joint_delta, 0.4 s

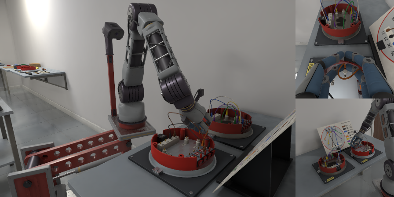R joints 90 26 109 42 71 -46, 471 -451 96, 63 26 -73, 38 -93 -1, 0, tips 18 -8 147, 18 8 147, -18 8 146, -18 -7 146. Torso joints 285. Base. Camera 23 -1037 414, 34 90 -27, 93 -36 -2

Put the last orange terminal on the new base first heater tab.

R501501501500498500501t500500500i500500500m500449450r500550450 B500500500
